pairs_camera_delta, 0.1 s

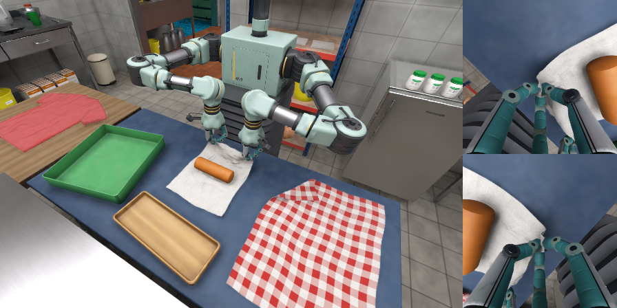R -74 -55 908, -1 72 69, 50 -60 63, 3, tips 0 -3 146, 9 8 146, -12 6 141. L 71 7 846, -2 72 70, -51 59 -62, 3, tips 0 9 148, 8 -5 149, -10 -5 148. Base. Camera 647, 1 -72 -70

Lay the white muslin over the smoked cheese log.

R: position x=-1 y=-1 z=-3 rotation rx=+0.1 ry=+0.0 rz=+0.0 grip=-1 thumb thumb_x=+0 thumb_y=+13 thumb_z=-7 index index_x=-16 index_y=-12 index_z=-10 middle middle_x=+4 middle_y=-2 middle_z=-2 | L: position x=+0 y=-1 z=-3 rotation rx=+0.0 ry=+0.1 rz=-0.1 grip=-3 thumb thumb_x=+0 thumb_y=-5 thumb_z=-3 index index_x=-7 index_y=+4 index_z=-4 middle middle_x=+8 middle_y=+3 middle_z=-3 | base forward=+0 left=+0 turn_left=+0.0
